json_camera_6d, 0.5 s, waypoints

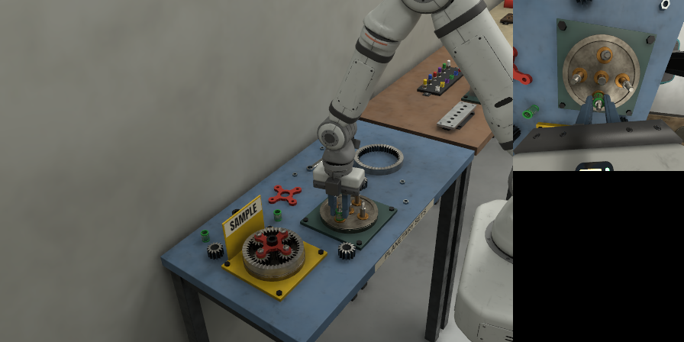R 202 98 1223, 11 84 54, 88 17 -45, 20. Base. Camera 814, -11 -83 -54
{"arm": {"position": [0.202, 0.098, 1.223], "rotation": [0.470, -0.521, 0.712, 0.875, 0.172, -0.452], "gripper": 0.020}, "base": [0.000, 0.000, 0.000]}

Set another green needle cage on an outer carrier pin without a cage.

{"arm": {"position": [0.201, 0.092, 1.219], "rotation": [0.471, -0.522, 0.712, 0.875, 0.172, -0.452], "gripper": 0.035}, "base": [0.000, 0.000, 0.000]}
